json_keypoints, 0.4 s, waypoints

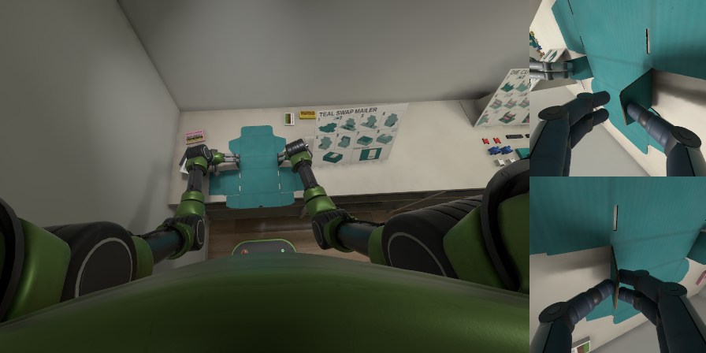R 571 -119 56, 31 44 -84, -15 90 41, 0, tips 0 -12 143, 12 7 144, -12 5 144. L 569 115 74, 22 -77 -60, 26 64 -72, 20, tips 0 20 146, 12 -17 147, -12 -17 147. Base. Camera 91 -3 978, 38 -2 -92, -6 -100 0
{"right": {"points": [534.6, -171.3, 157.3, 573.0, -127.9, 51.7, 569.9, -109.6, 60.0], "thumb": [0.0, -11.6, 142.5], "index": [11.5, 6.6, 144.4], "middle": [-11.5, 5.0, 143.9]}, "left": {"points": [542.7, 206.8, 146.1, 574.0, 127.5, 59.3, 563.4, 101.6, 88.6], "thumb": [0.0, 20.1, 145.8], "index": [11.5, -17.5, 146.7], "middle": [-11.5, -17.5, 146.7]}, "base": [0.0, 0.0, 0.000]}

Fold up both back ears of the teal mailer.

{"right": {"points": [534.2, -173.1, 155.9, 572.4, -126.7, 51.6, 569.3, -108.9, 60.2], "thumb": [0.0, -4.8, 140.4], "index": [11.5, 0.0, 142.4], "middle": [-11.5, 0.0, 142.4]}, "left": {"points": [536.8, 132.0, 147.4, 574.0, 76.7, 45.5, 565.6, 43.7, 68.7], "index": [11.5, -17.8, 146.8], "middle": [-11.5, -17.8, 146.8]}, "base": [-0.1, 0.0, 0.000]}
